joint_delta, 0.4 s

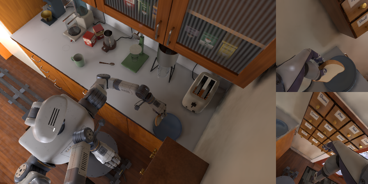R joints 124 3 -86 133 -90 94 -50, 289 50 345, 0 0 -100, 100 0 0, 96, tips 15 -12 123, 21 106 124, 4 106 125, -13 107 122, -28 104 102. L joints -33 32 42 131 54 -56 -6, 391 443 160, 34 0 -94, -94 0 -34, 7, tips 15 -35 124, 23 -58 125, 6 -58 125, -10 -41 63, -21 -40 57. Torso joints 850. Base. Camera 464 22 1376, -22 36 -91, 83 56 2

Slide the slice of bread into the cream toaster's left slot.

R500500500501500500500500t500500500 L499499500500501501499499t500500500i501500500m500500500r500500500l500500500 B500500500
